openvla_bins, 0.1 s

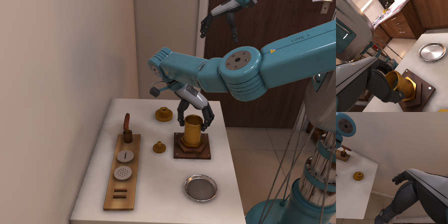R 179 -264 1007, -1 81 58, -90 -26 35, 96, tips 15 -13 123, 21 106 124, 4 106 125. L 82 38 913, 0 81 59, -97 -15 21, 52, tips 17 -11 125, 25 -79 125, 6 -79 126. Base. Camera 657, 1 -81 -58

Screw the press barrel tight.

128 128 128 128 128 128 255 128 128 128 128 128 128 128 128 128 128 122 124 128 115 119 174 128 127 128 128 128 128 128 128 128 128 128 128
